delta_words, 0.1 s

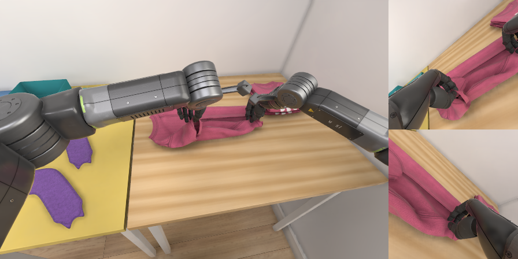R 232 437 465, 0 100 -1, -22 1 98, 0, tips 17 45 122, 24 58 126, 4 58 126, -13 51 121, -28 53 109. L 15 374 388, 0 100 0, 17 0 -98, 0, tips 15 -51 119, 22 -59 125, 4 -55 124, -12 -53 122, -28 -55 109. Base. Camera 478, 2 73 68, 100 -3 0

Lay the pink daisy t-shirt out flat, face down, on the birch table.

R right 7 up 8 near 6 cw 2t502527486i496480491m501490495r500499500l500500500 L right 1 near 4 tipaway 0t504480488i498519492m501505498r500499500 B500500500
